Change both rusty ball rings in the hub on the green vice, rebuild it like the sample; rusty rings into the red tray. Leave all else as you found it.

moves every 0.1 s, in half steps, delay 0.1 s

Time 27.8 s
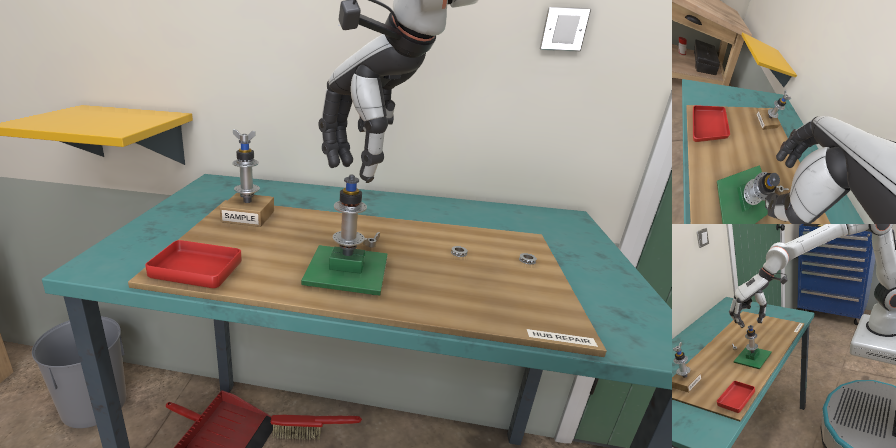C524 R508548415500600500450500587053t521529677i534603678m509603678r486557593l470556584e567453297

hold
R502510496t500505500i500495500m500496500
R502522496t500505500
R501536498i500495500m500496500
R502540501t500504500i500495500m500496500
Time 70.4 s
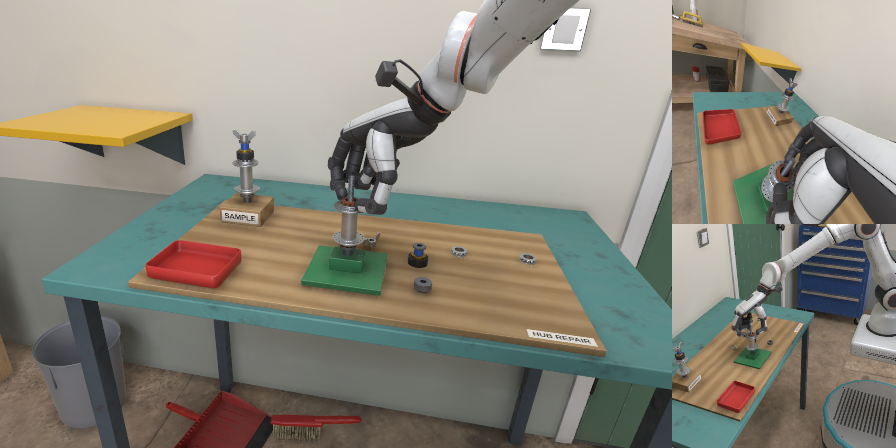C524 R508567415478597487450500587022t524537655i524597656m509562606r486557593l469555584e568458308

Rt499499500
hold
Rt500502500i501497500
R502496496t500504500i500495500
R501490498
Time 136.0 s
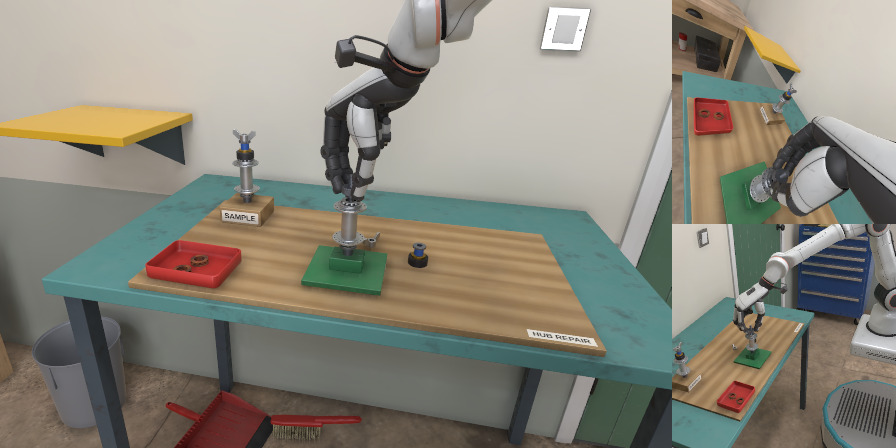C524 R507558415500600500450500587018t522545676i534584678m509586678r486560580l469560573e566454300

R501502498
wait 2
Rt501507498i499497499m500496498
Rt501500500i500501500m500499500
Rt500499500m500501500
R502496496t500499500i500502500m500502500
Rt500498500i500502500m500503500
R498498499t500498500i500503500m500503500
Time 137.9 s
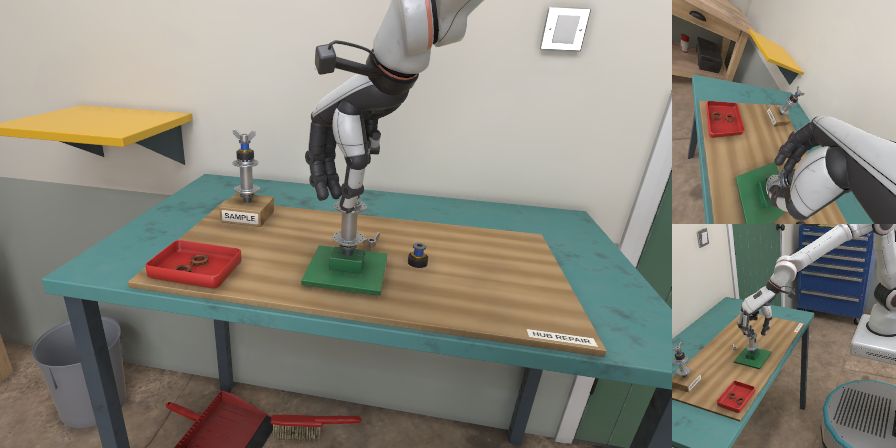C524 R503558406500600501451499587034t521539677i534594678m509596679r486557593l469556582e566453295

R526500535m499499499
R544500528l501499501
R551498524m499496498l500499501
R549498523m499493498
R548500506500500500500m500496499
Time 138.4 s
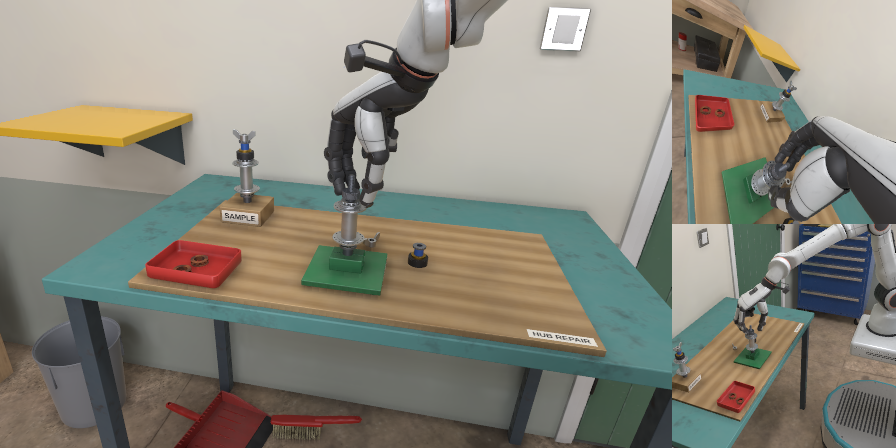C524 R511558414500600500451500587037t521539676i535599679m509595677r486557594l470555584e567454298

R543502492i498494499m500500501
R518500519i498492499
R486500553i499490498
R461500550i500497499
R450498524i500501500
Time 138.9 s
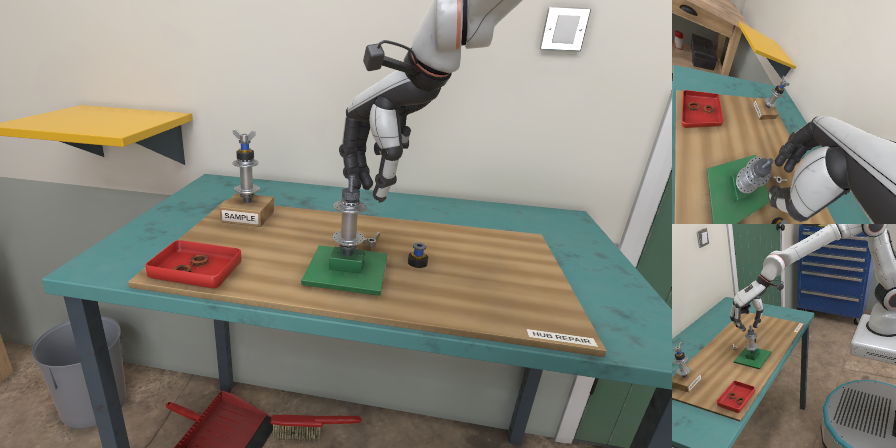C524 R513559422500600499451501587033t521539676i533592677m509594678r486557594l469555584e566457305

R468496493
R492496473i500502501
R493496466
R481498468t504500500
R472498479t505502501
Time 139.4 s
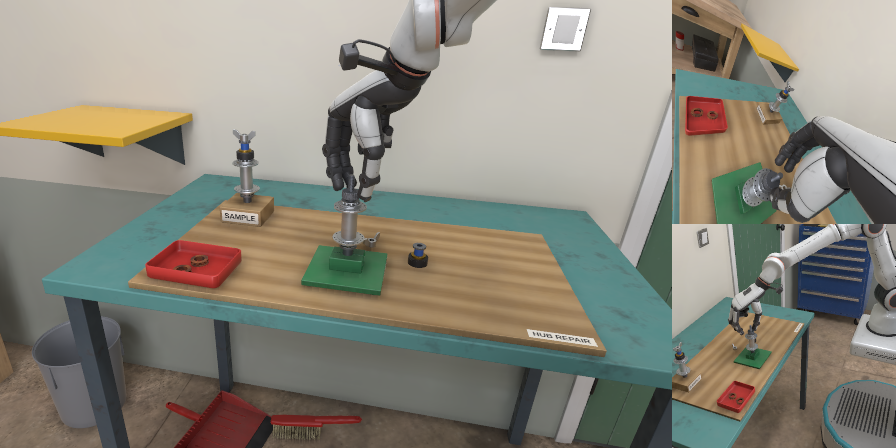C524 R507559417500600500451500587037t518536677i533594678m509594678r486557594l469555584e565456302

R469498491t506504500
R470498504
R474498510t503507499
R478496486t501508499
R487496455t499506499
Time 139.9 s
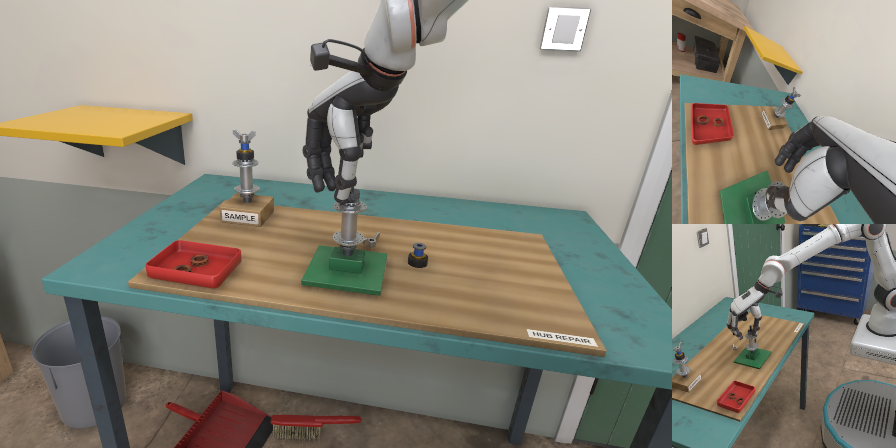C524 R499559416500600499451501587033t524540677i533594678m509594678r486557594l469555584e562456303

R513496436t498500500
R538498438t497498500
R533498479t498497500
R516498522
R526502535m500499499
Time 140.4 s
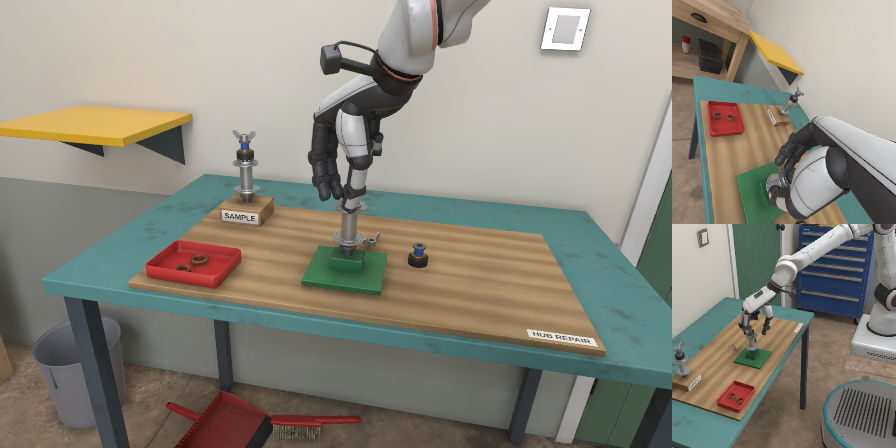C524 R503559407499600501450499587035t522539677i533594678m509595679r486557594l469555584e567452294

R546500529
R552498525
R549498523m499493498
R547500507
R541500492i499494498m500499500
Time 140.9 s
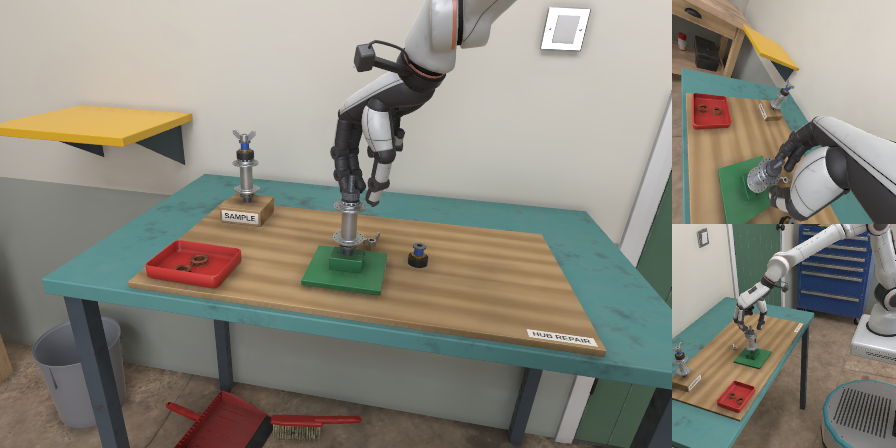C524 R515559415500600500450500587037t522539677i534600679m509593677r486557594l469555584e568454298

R516500518i499492498m500501500
R489500550i500491498
R486500546i500497499
Ri500501500
Ri500503501
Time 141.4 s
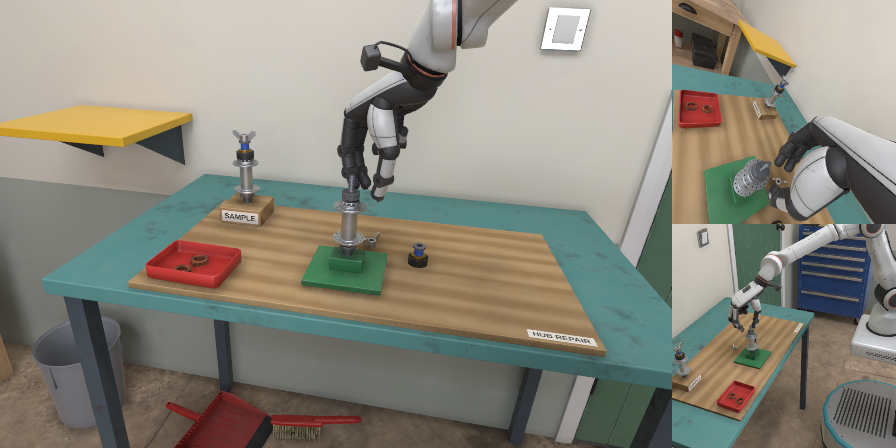C524 R515559422500600499451501587033t522538677i533592677m509594677r486557594l469555584e567456304

hold
R496500498
R474498504
R457498508
R468498493
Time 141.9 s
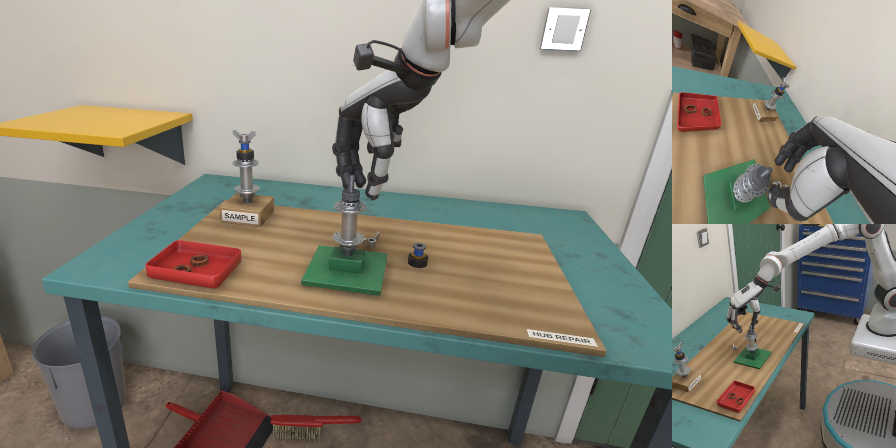C524 R511559422500600500451500587035t522538677i534594678m509594677r486557594l469555584e566457305

R491498474
R494496465
R483496469t505501500
R472498479
R467498490t506503500
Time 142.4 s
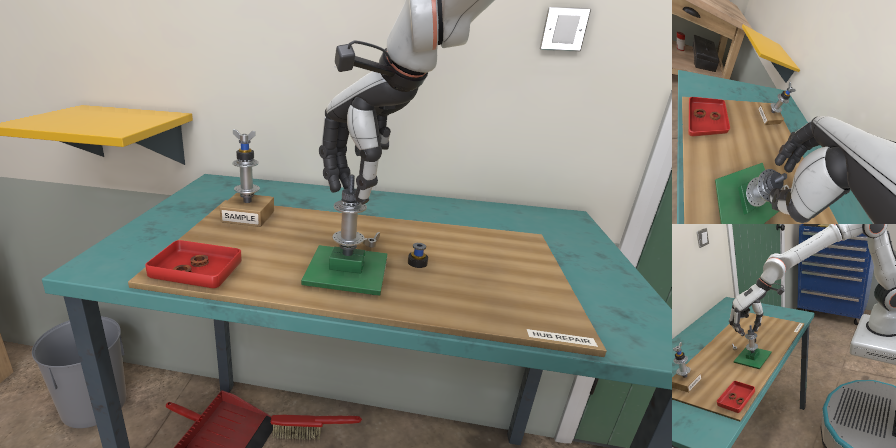C524 R506559417500600500451500587039t519534677i534594678m509594677r486557594l469555584e565456302

R468498503t505506500
R474496510t503507499
R480496487t500507499
R487496455t499504499
R515496435t498499500
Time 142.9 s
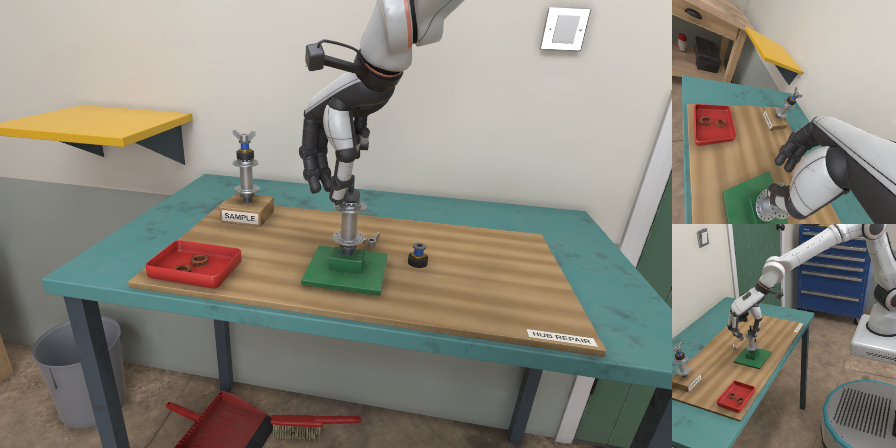C524 R499559413500600500451500587032t524542676i534594678m509594677r486557594l469555584e563455301

R538498438t497497500
R533498479
R516500522
R526502535m500499500
R546500529
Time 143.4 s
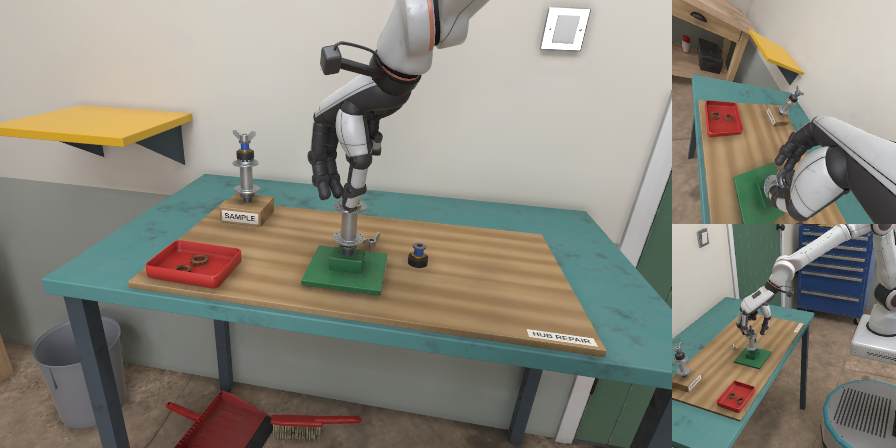C524 R504559409500600500450500587035t521539676i534594678m509596678r486557594l469555584e566453296

R552498525m499497500
R549498523m499494499
R547500507
R543500492i499494499m500499500
R519500517i499492498
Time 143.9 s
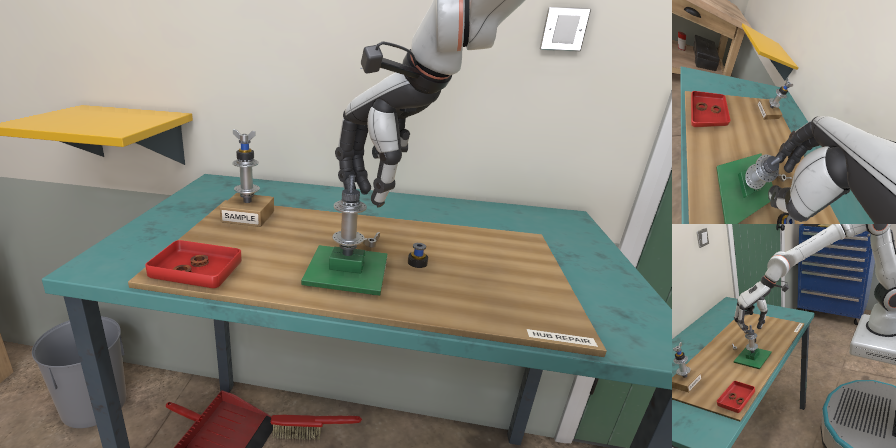C524 R516559414500600500451500587037t521539676i534601679m509594678r486557594l469555584e568454299

R487498551i499491498m500501500
R461500550i500497499
R453498523i500501500
R468496493i500502501
R491496474
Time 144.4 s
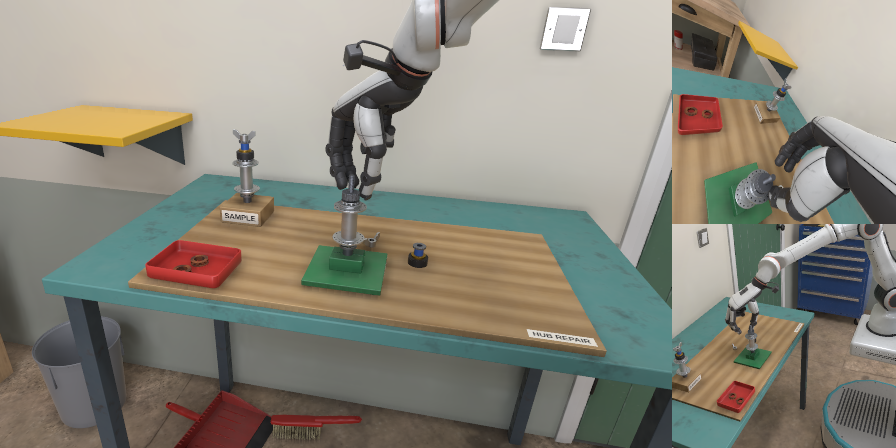C524 R509559422500600499451501587035t518538676i533593678m509595678r486557594l469555584e565457306

R493498466
R483496469t505500501
R472498479
R469498491t506503500
R470498504t505506499
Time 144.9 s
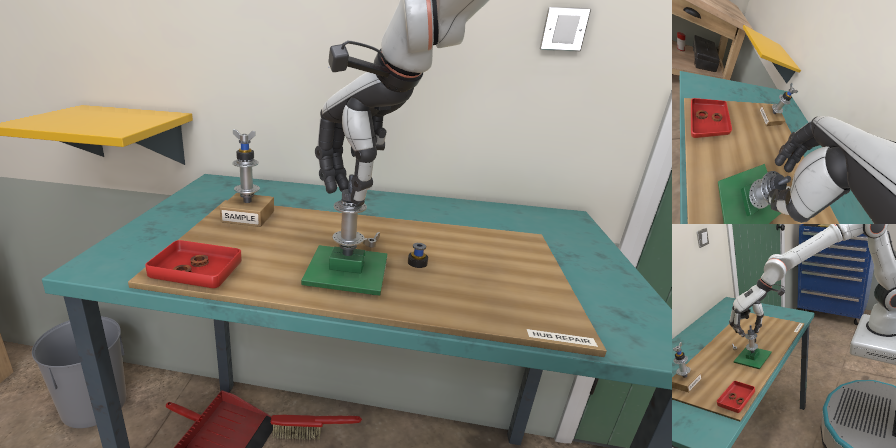C524 R504559416500600500450500587039t520534678i533594678m509595678r486557594l469555584e565456302

R474496510t504507499
R478498486t501507499
R487498455t499505499
R515496435t497500500
R538498438t497498500
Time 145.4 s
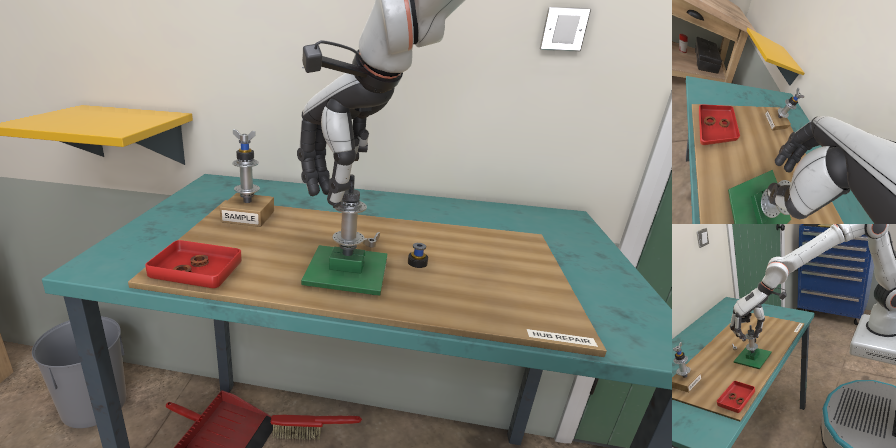C524 R499559411500600500451500587032t524542676i533594678m509595678r486557594l469555584e563455301

R533498479t498497500
R516498522t499498500
R526500535
R544500528
R552500525m499496499
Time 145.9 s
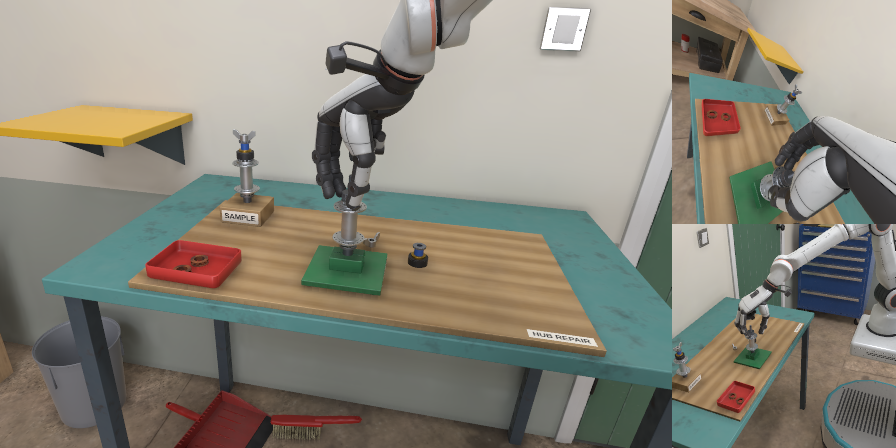C524 R507559411500600500450500587037t522539676i533594678m509599679r486557594l469555584e567454298

R549500523m499494498
R548498506
R543500492i499494499
R516500518i499492498m501501500
R489500550i500491498
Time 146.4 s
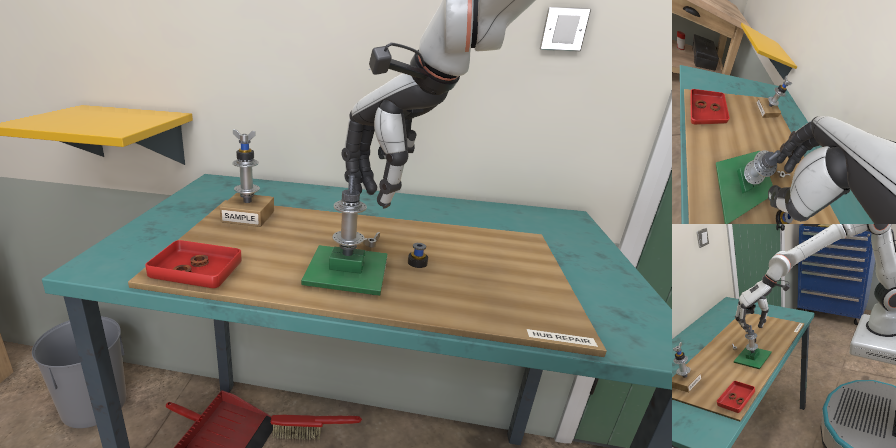C524 R517559414499600500451500587036t522538676i534598679m508594677r486557594l469555584e569453298

R486500546i500497499
Ri500501500
hold
R502496496
R496498498i500501500
